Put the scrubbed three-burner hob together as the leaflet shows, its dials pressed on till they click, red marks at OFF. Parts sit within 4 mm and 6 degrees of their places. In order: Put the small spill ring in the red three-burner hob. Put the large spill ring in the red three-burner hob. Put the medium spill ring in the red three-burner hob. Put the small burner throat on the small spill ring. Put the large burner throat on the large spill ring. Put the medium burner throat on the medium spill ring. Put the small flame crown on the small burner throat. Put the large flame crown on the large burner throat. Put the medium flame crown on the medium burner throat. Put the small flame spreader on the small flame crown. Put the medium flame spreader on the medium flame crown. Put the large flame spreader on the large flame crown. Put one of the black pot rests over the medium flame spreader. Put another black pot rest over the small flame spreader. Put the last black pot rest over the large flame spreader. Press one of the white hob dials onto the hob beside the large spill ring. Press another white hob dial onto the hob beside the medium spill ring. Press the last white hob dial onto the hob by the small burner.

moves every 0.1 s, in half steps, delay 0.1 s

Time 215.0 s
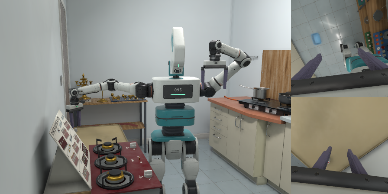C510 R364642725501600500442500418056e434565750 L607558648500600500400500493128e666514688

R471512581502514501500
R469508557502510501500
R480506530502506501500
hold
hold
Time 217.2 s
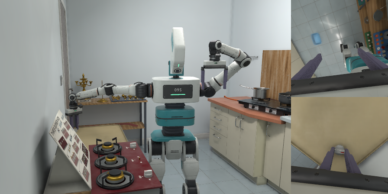C510 R357653744500600500434500425035e430572746 L607559648501600500400501493128e666514688

R502460501e508484509
R500462500
R500478500
R500492500
hold
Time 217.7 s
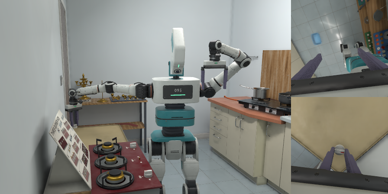C510 R357646744500600500434500425035e431569747 L607558648501600500400501493128e665515688

hold
R514496478502502501500
R526492452500504500500
R533486427500506500500
R532482406498508499500
R535482398498508499500e500486500
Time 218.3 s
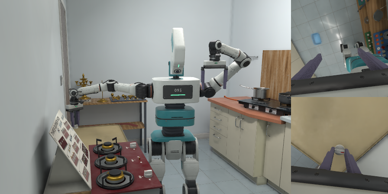C510 R362643732499600501432500427035e434564750 L607559648501600500400501493128e665515688

R541482400498508499500e498492499
R549482404498508499500
R553482407498508499500
R558482411498510499500
R562482412498510499500e494486491
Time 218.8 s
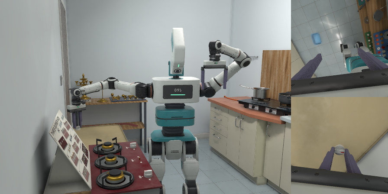C510 R373639707500600501427500432035e434561750 L607559648501600500400501493128e665515688

R566482414498508499500e493492490
R569482417498508499500e491494488
R569482419498510499500e488492483
R571482421498510499500e482490474
R572482419500508497500e477494467
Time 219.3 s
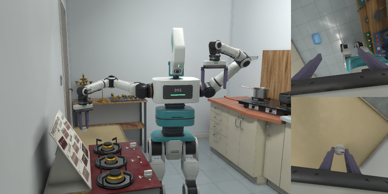C510 R394633682499600500420499440035e431557745 L607559648501600500400501493128e665515688

R571482421500508497500e475496463
R571482421498510499500e473500457
R572482422500510500500e470502450
R572482422500508500500e468506440
R572482422498508499500e468510433
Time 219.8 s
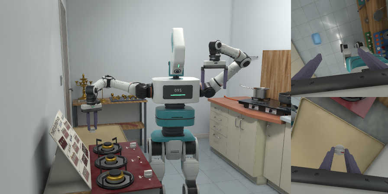C510 R411629662500600500416500446035e425557736 L607559648501600500400501493128e665515688

R572482419498510499500e469512426
R572482422498510499500e470520417
R572482422500508500500
R572482419500508500500
R574488420500510500500
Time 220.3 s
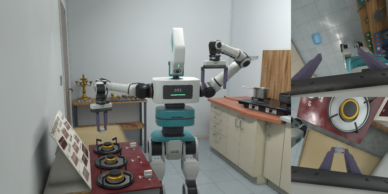C510 R431624641499600500412500453035e417561714 L607558648501600500400501493128e665515688

R574490420498510499500
R572492422498508499500
R572494422498508499500
R574496420500510500500
R575498419500510500500
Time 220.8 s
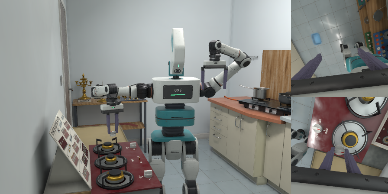C510 R454621617500600500408500462035e419571677 L607559648501600500400501493128e665515688

R574504420497508500500
R575510422497508500500
R575514422497508500500e555514411
R572516422498508499500e562510416
R570522422498510499500e561506426
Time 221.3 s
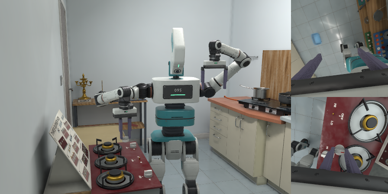C510 R472622597500600501405500469035e430576655 L607558648501600500400501493128e665515688

R568526424497510500500e568510431
R557522435497506500500e557506448
R544518453497504500500e546504462
R522510474e523504483
R506504492
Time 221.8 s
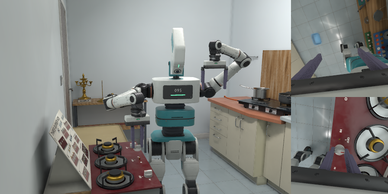C510 R489628579500600501403500476035e447578638 L607559648501600500400501493128e665515688

hold
hold
R503512482
R506526466
R506534472
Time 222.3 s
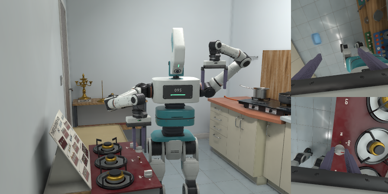C510 R491630575500600500403500476035e450579635 L607558648501600500400501493128e665515688

R503536487
R501532496
R500528500
R500524500
R500522500
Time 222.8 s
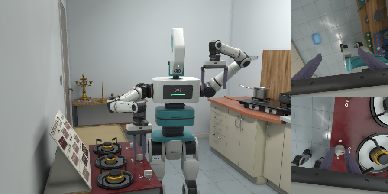C510 R491638573500600500403500476035e451582635 L607558648501600500400501493128e665515688

R500524500
hold
hold
hold
R499510502
R499498502
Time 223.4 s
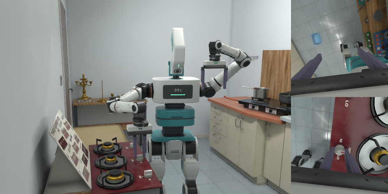C510 R491638572500600499403500476035e451582635 L607559648500600500400500493128e665515688

R500496500
hold
hold
hold
R500496500501500498519
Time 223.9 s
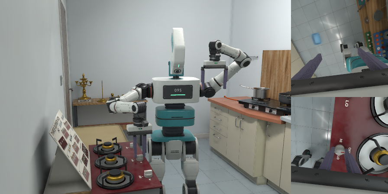C510 R491638572500600499403500476035e451582635 L607558648501600500400501493128e665515688

hold
hold
hold
hold
R499500502502500501500
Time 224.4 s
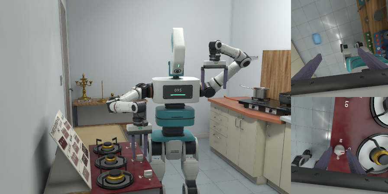C510 R491638572500600500403500476054e451581635 L607558648501600500400501493128e665515688

R499498502502500501536
R500478500
R501452506
R502430524
R500418546e472456514
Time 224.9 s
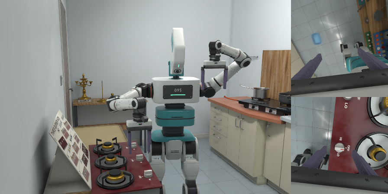C510 R491631574500600500403500476090e451579635 L607559648501600500400501493128e665515688

R500418563e455434526
R500426573e454430533 Le497502500
R501440568e467442530
R503456552e477458523
R501478528e489482511
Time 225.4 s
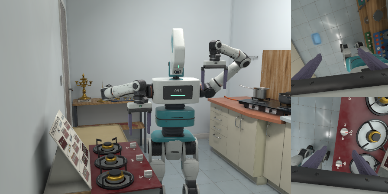C510 R491611590500600499403499476090e441564642 L607559648500600500400500493128e665515688

R500494510
hold
hold
hold
hold
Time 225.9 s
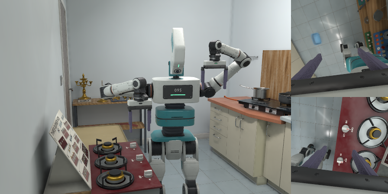C510 R491609593500600500403500476090e440562643 L607559648501600500400501493128e665515688

hold
hold
hold
hold
hold
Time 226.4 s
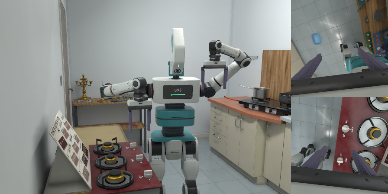C510 R491609593500600500403500476090e440562643 L607559648501600500400501493128e665515688

done
